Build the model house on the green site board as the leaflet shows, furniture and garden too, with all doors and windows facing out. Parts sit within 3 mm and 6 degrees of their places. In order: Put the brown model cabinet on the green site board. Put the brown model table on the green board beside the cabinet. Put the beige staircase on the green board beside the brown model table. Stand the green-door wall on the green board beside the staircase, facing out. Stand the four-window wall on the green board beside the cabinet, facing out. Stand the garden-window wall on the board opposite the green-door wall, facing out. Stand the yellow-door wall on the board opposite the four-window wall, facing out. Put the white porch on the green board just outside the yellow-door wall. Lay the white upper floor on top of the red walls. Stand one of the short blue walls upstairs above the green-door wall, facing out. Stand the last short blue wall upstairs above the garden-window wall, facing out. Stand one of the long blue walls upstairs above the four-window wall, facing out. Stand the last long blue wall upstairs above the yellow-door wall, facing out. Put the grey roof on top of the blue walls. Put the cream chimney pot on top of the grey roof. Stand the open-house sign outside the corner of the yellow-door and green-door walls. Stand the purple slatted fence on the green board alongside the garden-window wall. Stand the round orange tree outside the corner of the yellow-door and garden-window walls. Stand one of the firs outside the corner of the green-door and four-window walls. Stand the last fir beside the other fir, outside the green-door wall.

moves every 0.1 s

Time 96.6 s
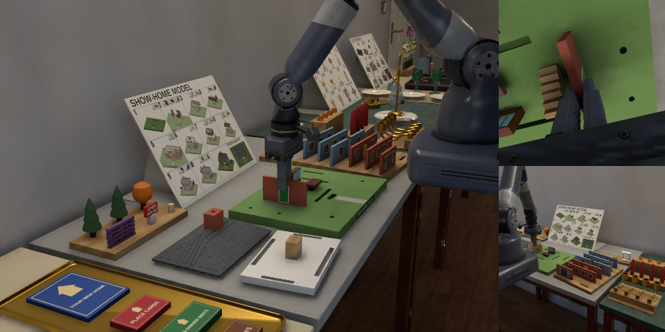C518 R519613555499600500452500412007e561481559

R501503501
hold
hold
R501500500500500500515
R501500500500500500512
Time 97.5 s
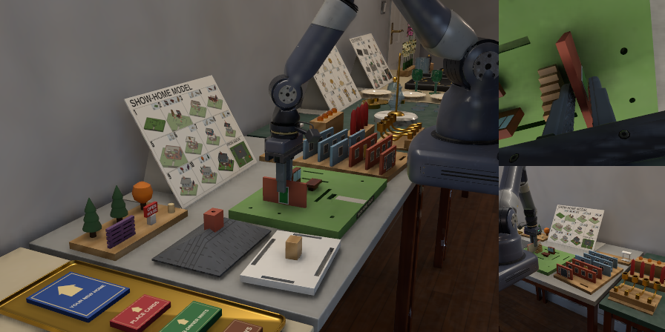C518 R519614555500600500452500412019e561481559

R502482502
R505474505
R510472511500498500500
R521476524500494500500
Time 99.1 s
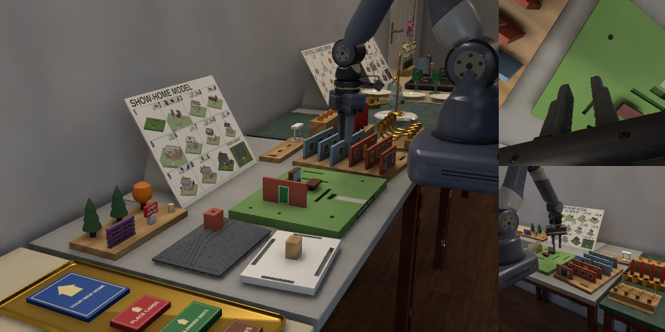C518 R565598608499600499540499408023e593462589

R533499539501478500500
R533499540501478499500
R533500540501478499500
R535501541500478500500
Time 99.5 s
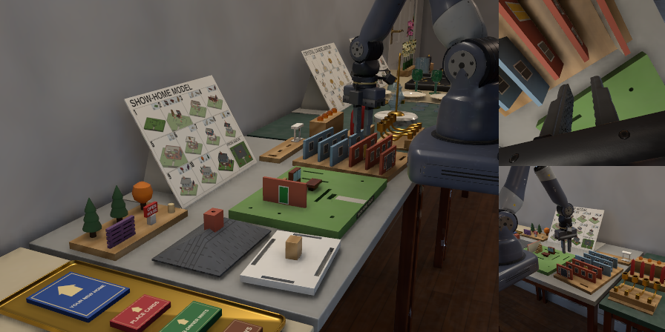C518 R579598625499600499568500427023e601462598

R534504541500481500500
R533510540501485499500
R529515535501490499500
R518517522
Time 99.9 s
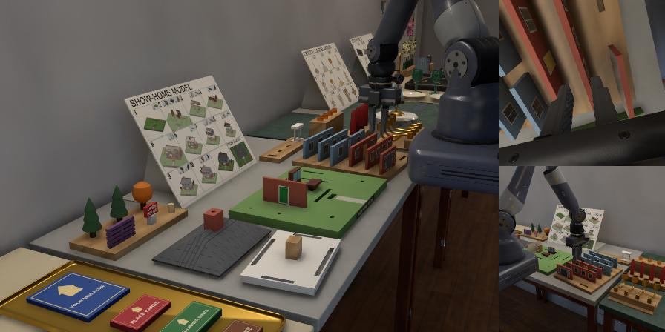C518 R592601639499600499582500443023e608466610

R507516510501499500500
R502510503
hold
hold
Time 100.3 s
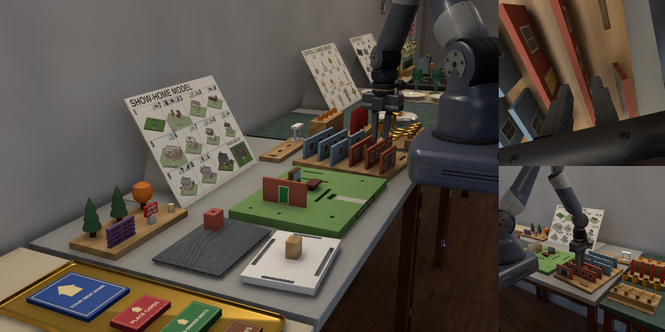C518 R596606644499600499583500445023e608469615

hold
hold
hold
R499500499
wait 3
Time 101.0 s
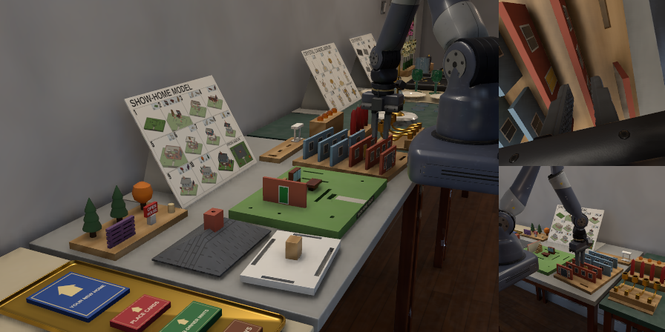C518 R595606643499600499583500445023e608469615

R500506500
R500512500
R501516500
R501516500500500500492
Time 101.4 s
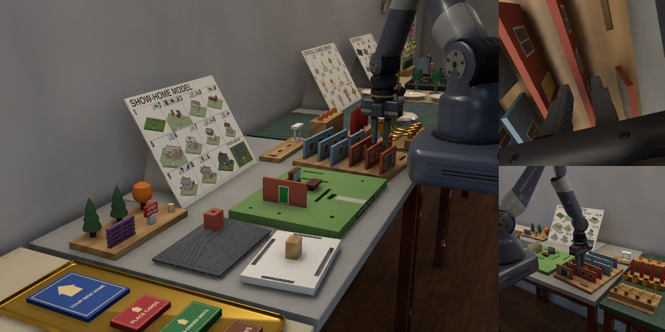C518 R595611643499600499583500445023e606472618

R500513500
R500509499
hold
hold
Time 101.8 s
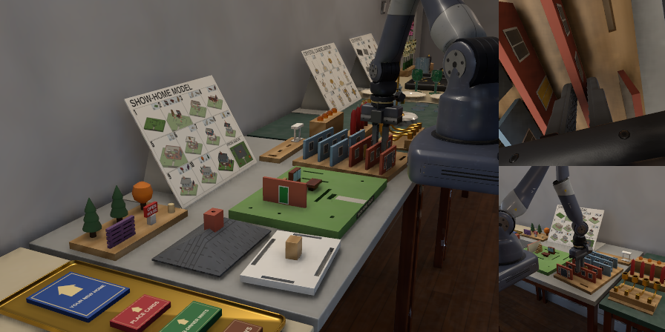C518 R595615643500600499583500445015e605476622

R500500500
R500500500500500500485
hold
hold
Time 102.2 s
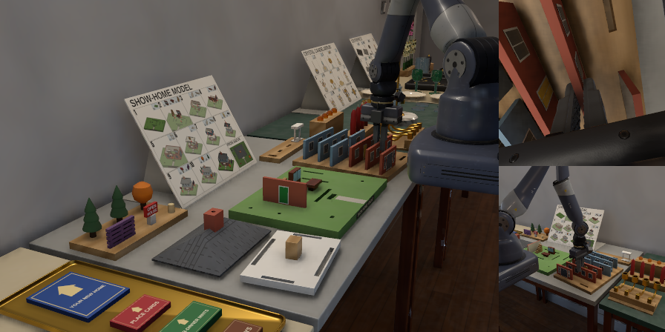C518 R595615644500600499583500445007e605476622

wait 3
R501494500
R501487499
R500475499
R497464498500502500500
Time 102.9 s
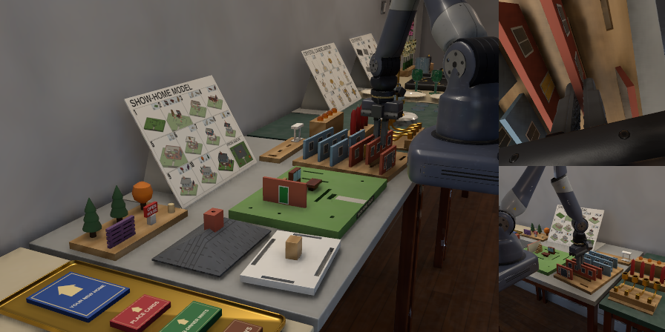C518 R595609643499600499583500445007e607471617

R488460492500508500500
R479461485500516500500
R473469481500523499500
R471479479499528500500
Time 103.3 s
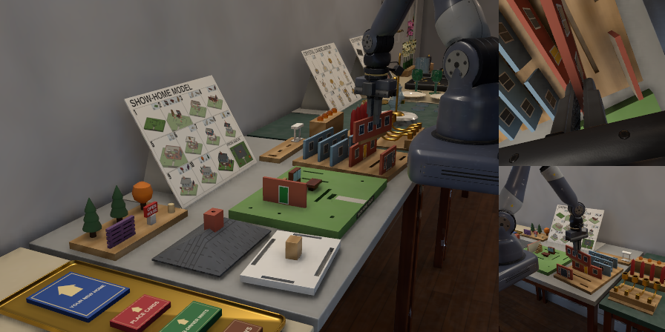C518 R587593638500600500569500428007e608462601

R470487479500531500500
R470490479500532500500
R470492480500533501500
R471494480500533501500
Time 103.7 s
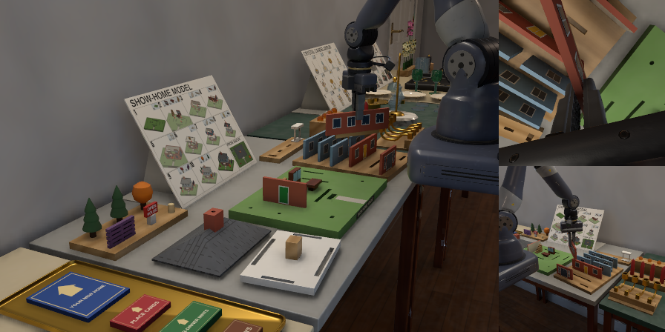C518 R574588629500600500528500404007e604459593

R471495479500533501500
R471495479499533500500
R471494479499533500500
R471494480500532501500
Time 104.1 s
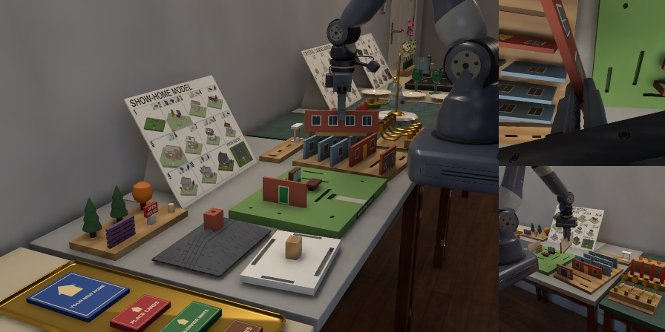C518 R561586620501600500479500402007e599459588

R471495479500533501500
R470495479500533500500
R470494479500533500500
R471494479500533501500
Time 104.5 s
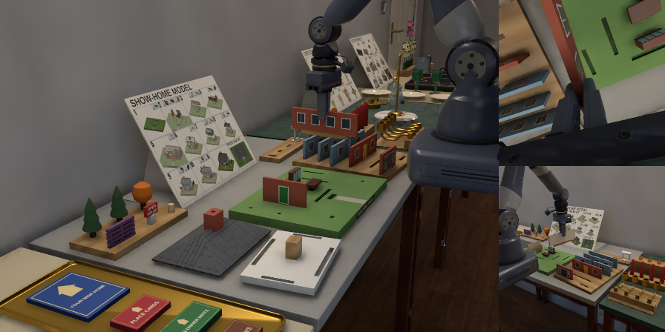C518 R549584612501600500439501420007e594460584

R472495480500533501500
R471495480500533501500
R470495479500533501500
R471495479500532501500
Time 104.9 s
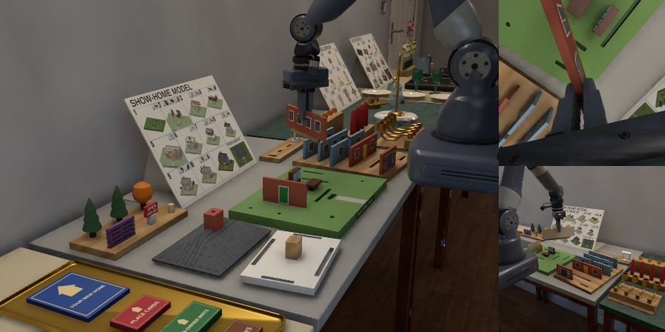C518 R534581602500600501406500465007e588462580

R472496479500533500500
R472499479500532500500
R471504478500532501500
R473510478500531501500
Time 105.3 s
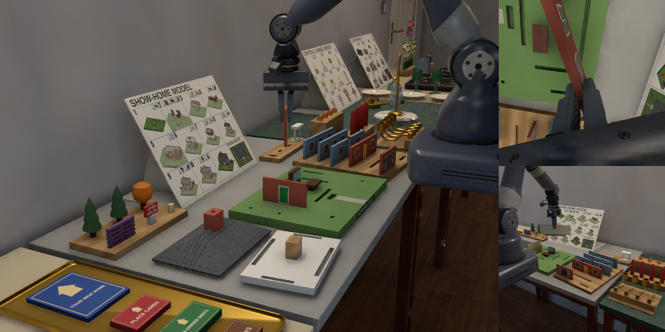C518 R521581592501600501401501513007e580466576

R480522480500527501500
R488534483500523501500
R498545489499515501500
R505550494499508501500
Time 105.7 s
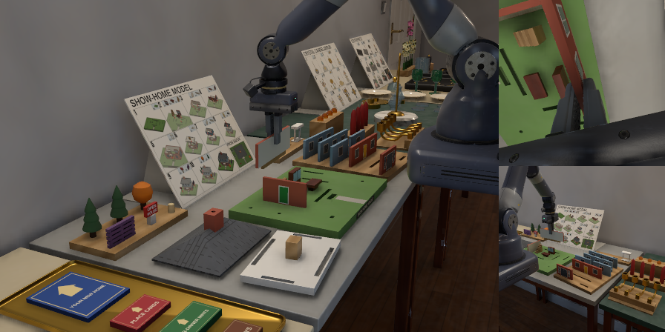C518 R515596585501600500411501545007e569474575

R508540497
R507524498
R504510499
R502503500
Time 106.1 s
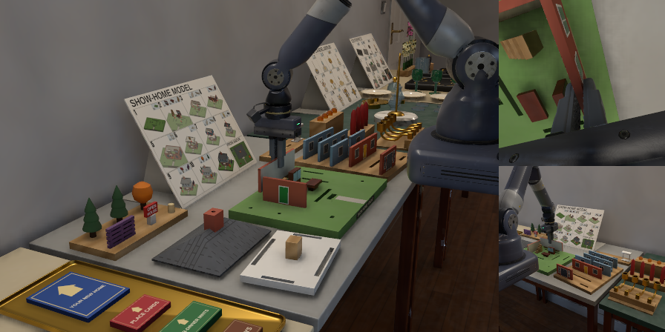C518 R517608584500600500412500548007e563480576

hold
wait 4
R502498501
hold
hold
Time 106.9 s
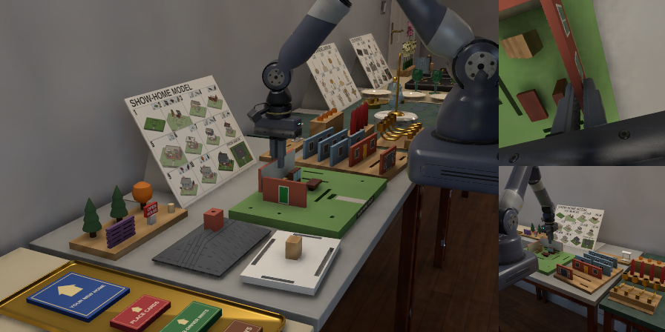C518 R517608584500600500412500548007e563480576

hold
R502501500
R503503500
R503504500
R502504500
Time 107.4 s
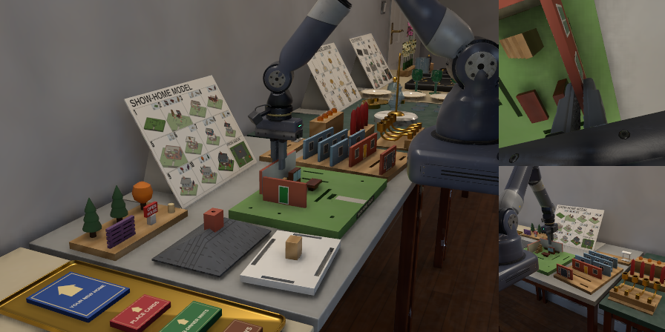C518 R517610584500600500412500548007e562480576

R502504500
R501504500
R501505500
R501505500
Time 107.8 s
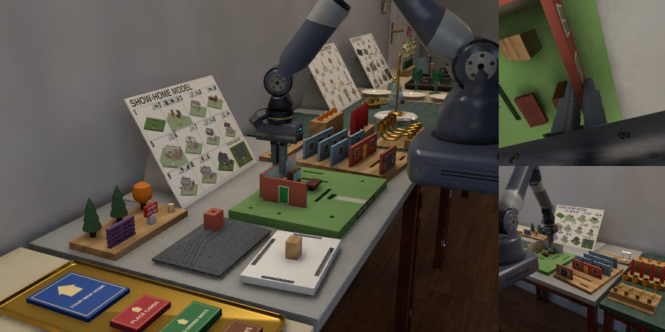C518 R518612584500600500412500548007e561482576

R501504500
R501503500
hold
hold
R501499500
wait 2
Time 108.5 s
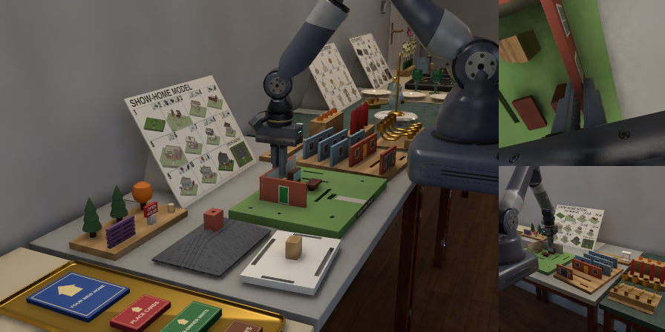C518 R518613584500600500412500548007e560482576

hold
R501499500500500500515
R501499500500500500512
hold
hold
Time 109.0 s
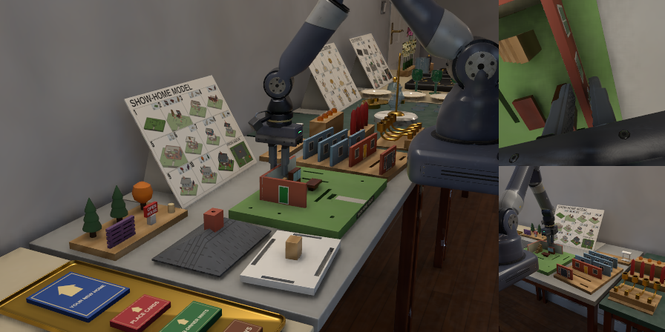C518 R518613584500600500412500548019e560482576

R501498501
R501492501
R502484501
R505477502
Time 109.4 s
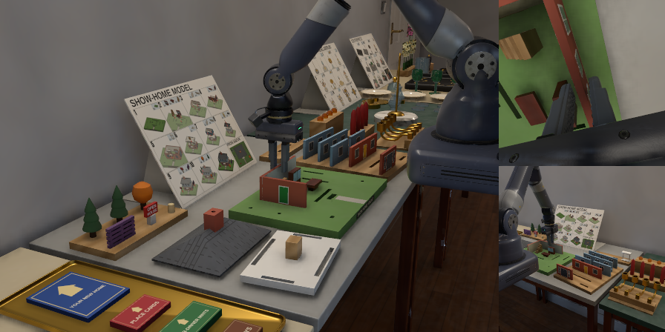C518 R518610584500600500412500548019e562480576

R512473506
R527475513499501501500
R541481520498501501505
R548489525498501501500
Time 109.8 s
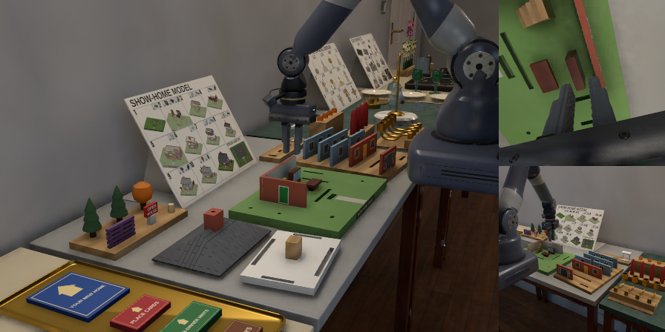C518 R528600589499600499413500549021e574471578

R552494526497502501500
R554497527497502502500
R553498527497502502500
R553498526497502502500
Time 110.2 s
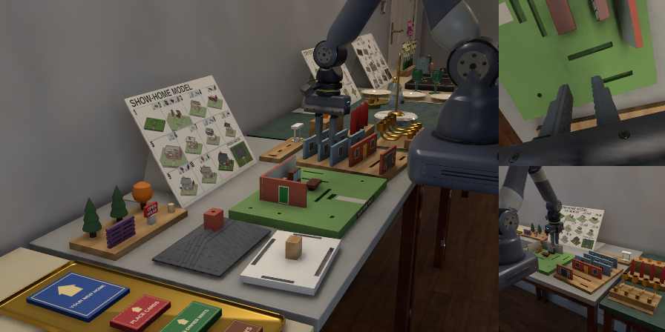C518 R551598601496600494414499551024e587464586

R552498526497502501500
R553498526497502501503
R553499527497502501500
R552501526497501501500
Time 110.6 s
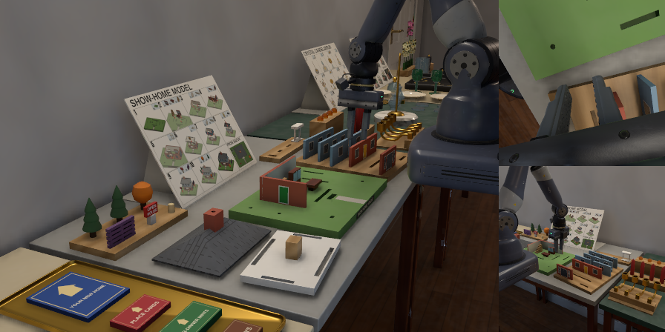C518 R574598612492599490416499554027e600461595

R552503526497501501496
R547509523498501501500
R539515519498501500500
R523517512
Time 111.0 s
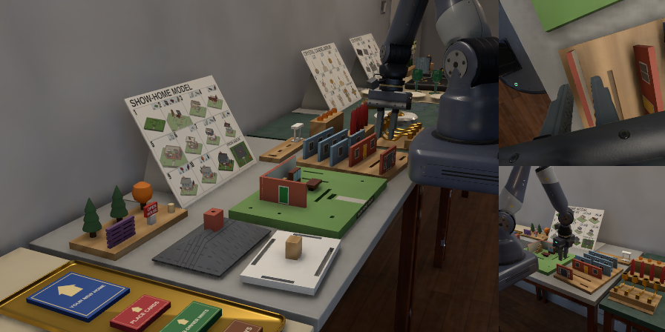C518 R595601621489598486417499555023e611463606

R509515506
R502509502
hold
hold
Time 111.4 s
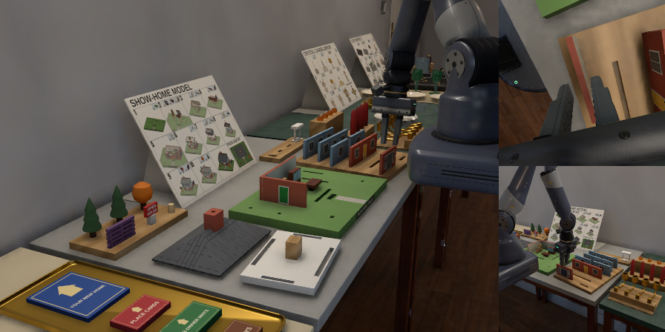C518 R597605623490598485417500555023e610466611

hold
hold
R499500499
R499501499
hold
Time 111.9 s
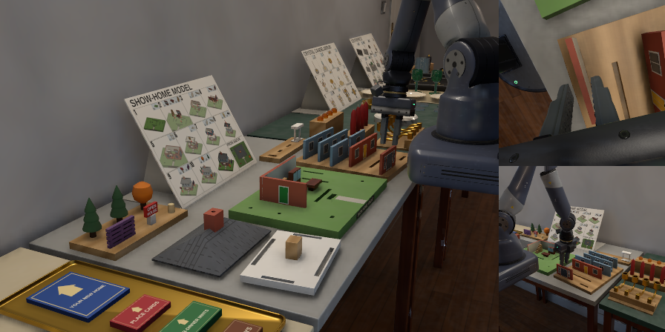C518 R597606623490598486417500555023e610466611

hold
R500500500
R500506500
R500512500
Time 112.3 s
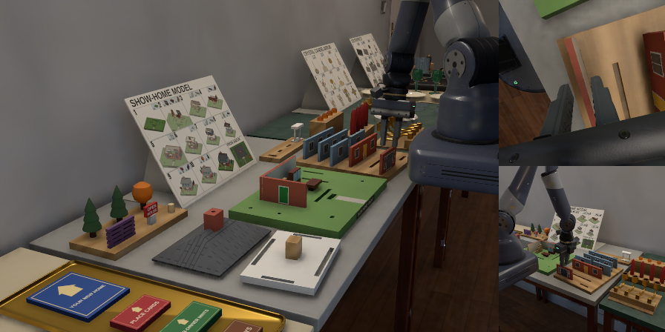C518 R597608623490598486417500555023e609467612

R501516500
R501518500500499500492
R500514500
R500509500
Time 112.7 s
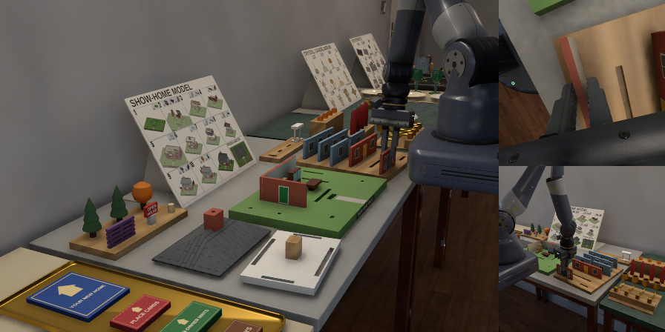C518 R596614623490598485416500554015e607473619

hold
hold
R500500500
R500500499500501500485
hold
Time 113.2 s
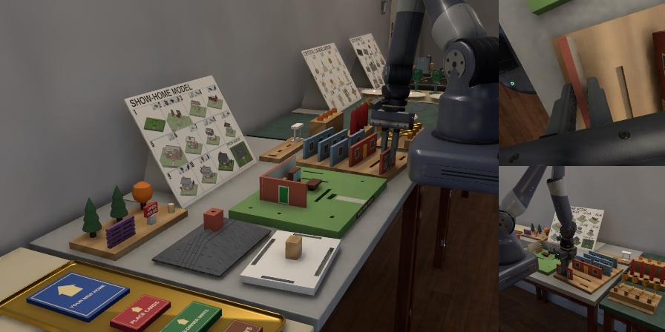C518 R597615623490598485416500555015e606474620

hold
hold
hold
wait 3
R501495500
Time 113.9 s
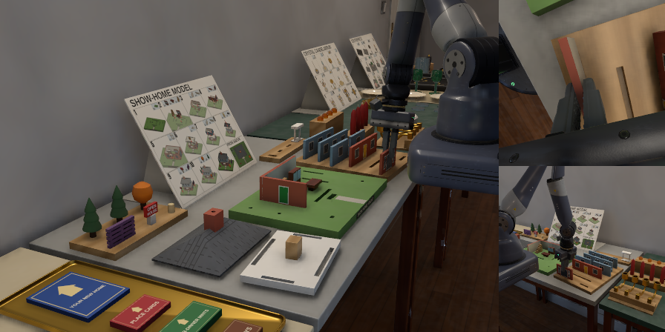C518 R597615623490598485417500555007e606474620

R500489500
R499479499501498500500
R496470498501496500500
R488467494501489500500
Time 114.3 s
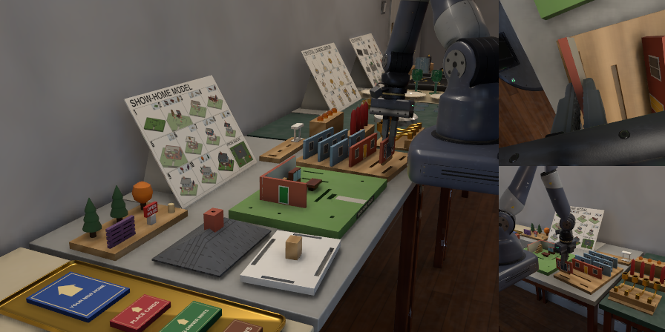C518 R595605622491599486414499551007e609467612

R480469489502481500500
R474477486502475500500
R471485484502471500500
R470491484502470500500
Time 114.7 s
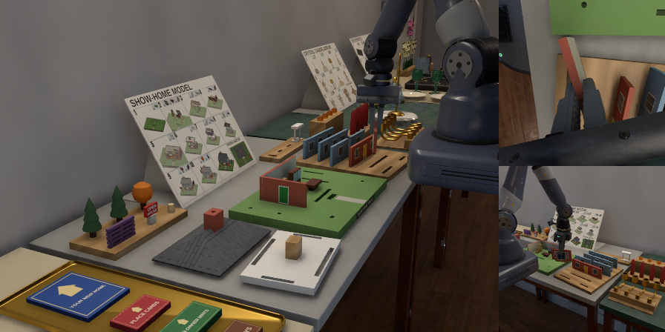C518 R584596616497599488401499514007e606460597

R469494484501471500500
R468497483500471499500
R468498483500470499500
R469499483500470500500
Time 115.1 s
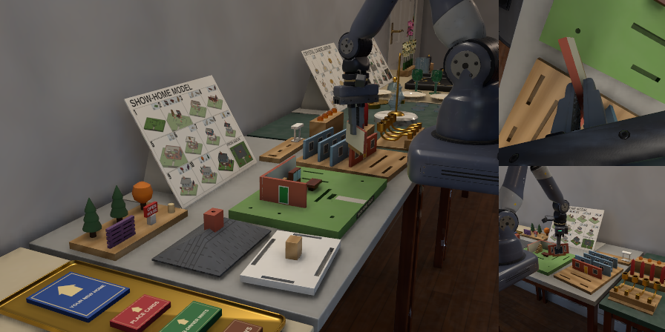C518 R569594609504599489405501469007e597461591

R469500484499471500500
R469501484499471499500
R469502484498471499500
R469506484498472499500
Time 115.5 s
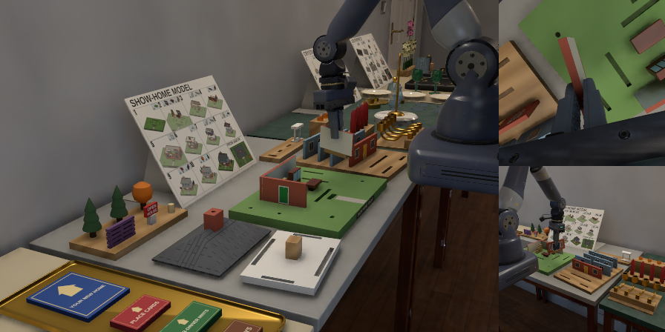C518 R555595602510599490427501431007e588464587

R470511486498473499500
R472520488498477499500
R477527491498484499500
R486525495498492500500
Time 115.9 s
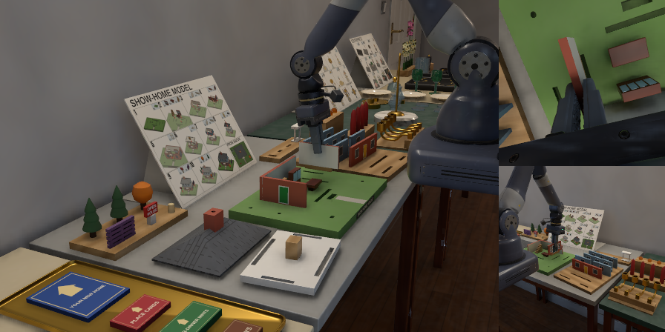C518 R545603597515598492450500413007e574472586

R494519499
R499510501500500501500
hold
hold
hold
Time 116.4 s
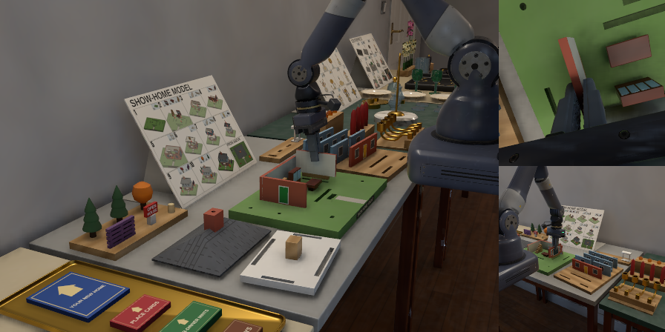C518 R543608597515599491452499412007e570476588

hold
hold
hold
R502499500
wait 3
R500501501
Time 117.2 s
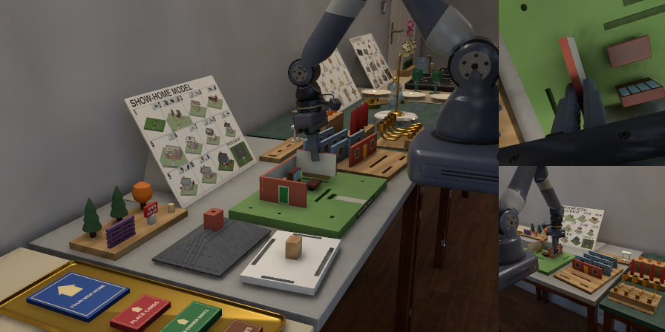C518 R543608597515599491452499412007e570476587

R499503501
R499504501
R500504501501500500500
R501505500
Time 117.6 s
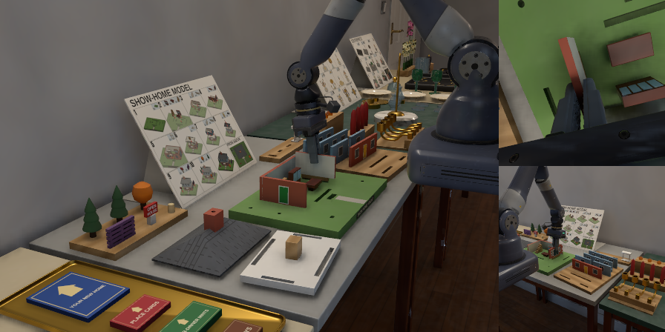C518 R543610598515599492452500412007e569477588

R501505500
R501505500
R501505500
R501504500
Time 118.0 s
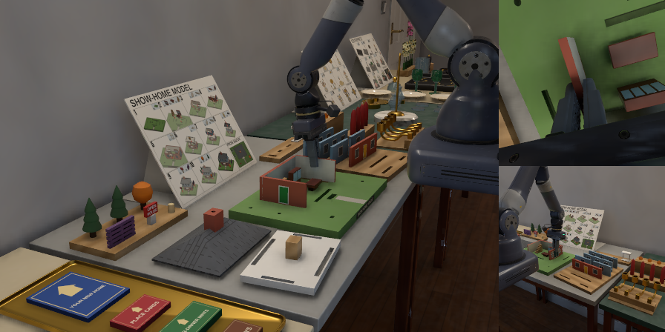C518 R543613597515599492452500412007e567479588

R501502500
hold
hold
R501501500500500500514
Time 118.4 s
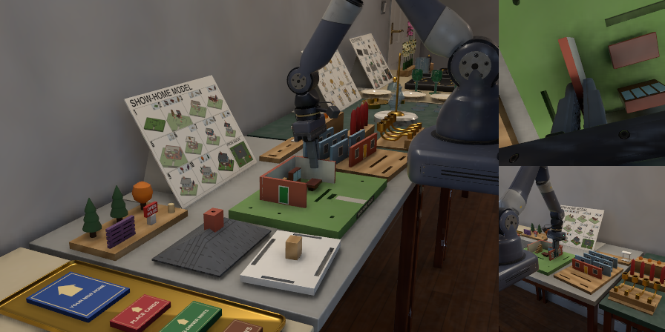C518 R543613597515599492452500412007e567479589

R501501500500500500512
hold
hold
R501494500
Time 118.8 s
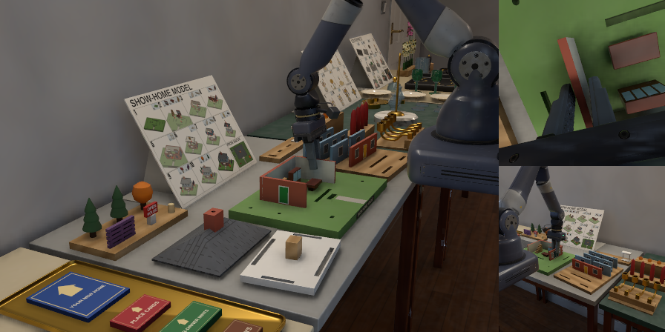C518 R543613597515598492452500412019e567480589

R501486500
R503478503500499500500
R506472507500498501500
R512473515499493502504
